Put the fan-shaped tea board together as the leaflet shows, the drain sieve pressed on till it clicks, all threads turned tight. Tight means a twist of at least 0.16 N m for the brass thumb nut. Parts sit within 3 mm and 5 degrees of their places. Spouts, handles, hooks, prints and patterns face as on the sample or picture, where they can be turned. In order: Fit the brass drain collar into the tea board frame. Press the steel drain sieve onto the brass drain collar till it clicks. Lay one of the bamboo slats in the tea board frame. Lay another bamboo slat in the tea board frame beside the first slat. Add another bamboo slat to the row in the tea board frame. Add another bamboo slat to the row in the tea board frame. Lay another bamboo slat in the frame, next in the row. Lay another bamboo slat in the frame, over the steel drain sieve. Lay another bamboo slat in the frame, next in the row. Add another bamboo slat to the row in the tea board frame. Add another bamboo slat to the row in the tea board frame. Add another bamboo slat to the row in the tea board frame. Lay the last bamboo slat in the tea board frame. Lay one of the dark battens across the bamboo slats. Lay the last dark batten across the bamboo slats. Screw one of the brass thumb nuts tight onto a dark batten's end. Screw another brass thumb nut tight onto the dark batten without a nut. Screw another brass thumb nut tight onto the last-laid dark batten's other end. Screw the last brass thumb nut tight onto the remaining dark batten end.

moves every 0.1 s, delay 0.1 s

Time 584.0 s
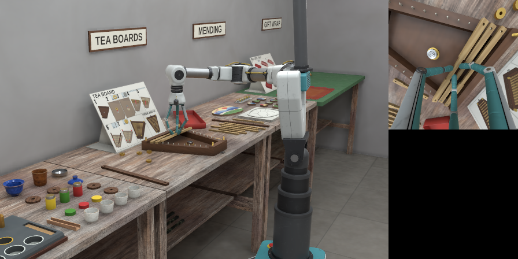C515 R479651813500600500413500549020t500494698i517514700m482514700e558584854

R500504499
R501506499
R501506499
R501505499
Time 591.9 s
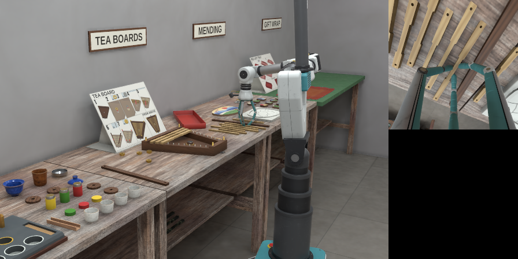C515 R570663904500600500549500587020t500493700i517512700m483513699e649571866

Rt500507497
Rt500504497
hold
hold
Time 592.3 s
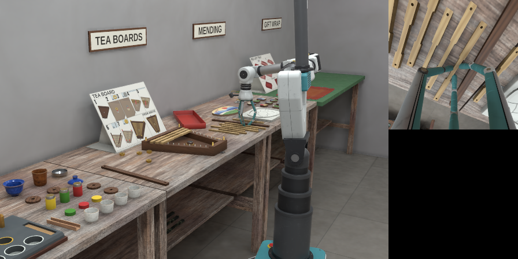C515 R570663904500600500549500587020t500494700i517513700m483514700e649571866

R500490498
R500479498
R498463497500498500500
R495453493500494500500
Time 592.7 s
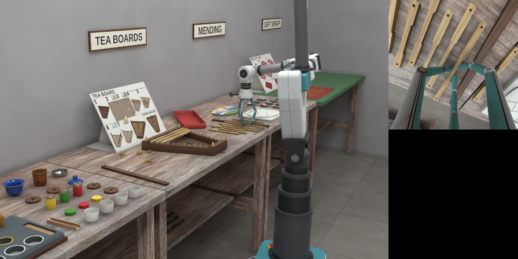C515 R570661904500600500549500587020t500494699i517513700m483513700e650571866

R484456481500488500500
R472465468500482500500
R462477458500478500500
R458486453500476500500
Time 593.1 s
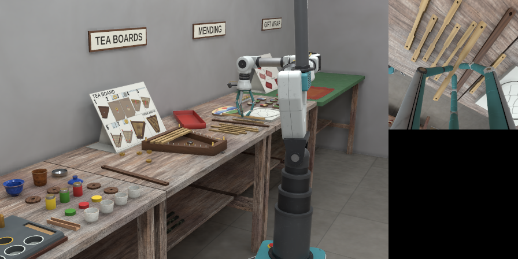C515 R566648899500600500539500592020t500494699i517513700m483513700e649570866

R456493451500476500500
R456496450500476500500
R455498450500476500500
R455498450500476500500
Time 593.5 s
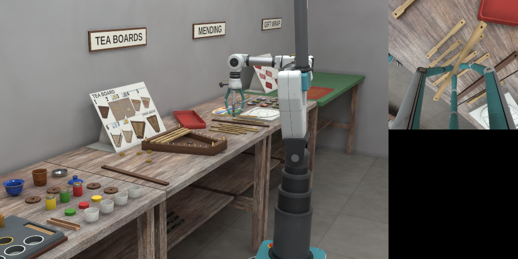C515 R552644884500600500512500599020t500494699i517513700m483513700e640573869

R456498450500476500500
R455498451500476500500e455509507
R456498451499476500500e453507505
R455498451499476501500
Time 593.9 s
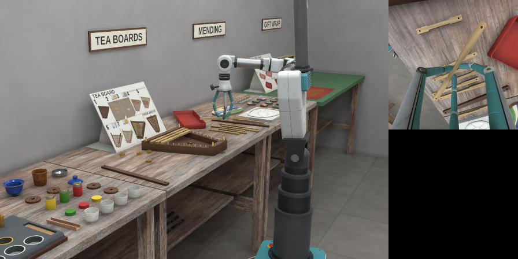C515 R537644867500600500484500599020t500494699i517513700m483513700e625577872

R456499450500477501500
R456499450500477501500
R456499450500476500500
R455498451500476500500
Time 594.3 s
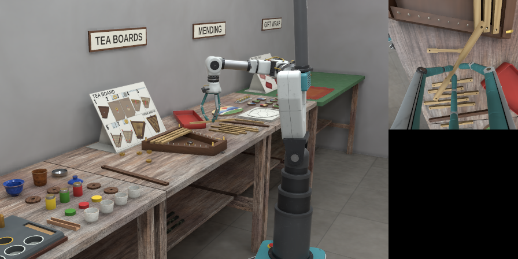C515 R520644849500600500455500589020t500494699i517513700m483513700e603580871

R455498451500476500500
R455498450500476501500
R456499450500476501500
R456499451500476501500e446501481
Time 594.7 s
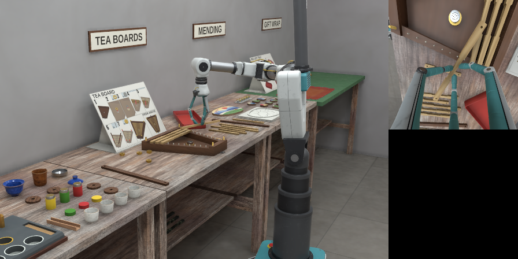C515 R507644834500600500434500575020t500494699i517513700m483513700e588582868

R457501452500477501500
R460503455500479501500
R466507461500486501500
R474511469
